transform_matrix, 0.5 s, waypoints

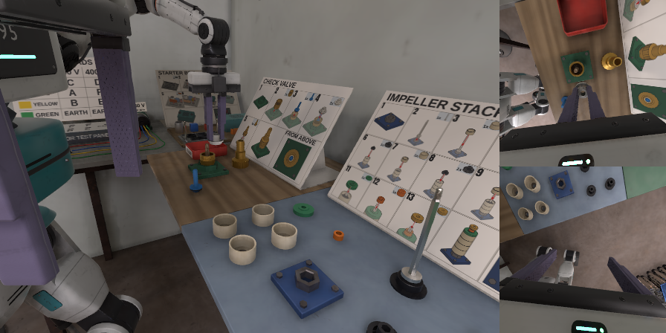R 357 -227 227, 0 0 -100, 0 -100 0, 128. L 405 309 129, -1 1 -100, 92 39 0, 21. Base. Camera 471 -412 330, 4 92 -38, 100 -4 2
right matrix: 1.000 -0.002 0.001 0.357 -0.002 -1.000 0.002 -0.227 0.001 -0.002 -1.000 0.227; gripper: 0.128
left matrix: -0.391 0.920 -0.007 0.405 0.920 0.391 0.009 0.309 0.011 -0.003 -1.000 0.129; gripper: 0.021
base: 0.000 0.000 0.000

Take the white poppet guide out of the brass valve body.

right matrix: 1.000 -0.002 0.000 0.358 -0.002 -1.000 0.003 -0.227 0.000 -0.003 -1.000 0.227
left matrix: -0.334 0.943 -0.003 0.432 0.943 0.334 0.002 0.272 0.003 -0.002 -1.000 0.045; gripper: 0.008
